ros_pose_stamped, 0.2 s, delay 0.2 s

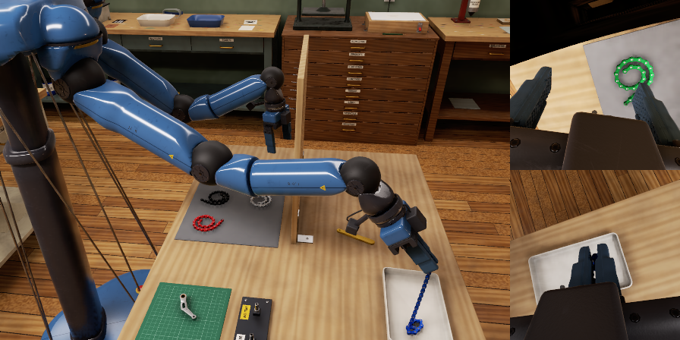R 697 -729 1053, 54 -40 -74, -56 -83 4, 8. L 635 -18 970, 11 -5 -99, -76 -65 -5, 94. Camera 214 -1231 1642, 23 82 -52, 96 -27 -1
right_pose: {position: {x: 0.6971, y: -0.7292, z: 1.0530}, orientation: {x: 0.893, y: -0.269, z: 0.339, w: 0.123}}
right_gripper: {position: 0.0076}
left_pose: {position: {x: 0.6348, y: -0.0175, z: 0.9697}, orientation: {x: 0.907, y: -0.416, z: 0.059, w: 0.001}}
left_gripper: {position: 0.0940}

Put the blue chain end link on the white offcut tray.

right_pose: {position: {x: 0.6971, y: -0.7293, z: 1.0161}, orientation: {x: 0.893, y: -0.269, z: 0.339, w: 0.123}}
right_gripper: {position: 0.0000}
left_pose: {position: {x: 0.6348, y: -0.0176, z: 0.9331}, orientation: {x: 0.907, y: -0.416, z: 0.059, w: 0.001}}
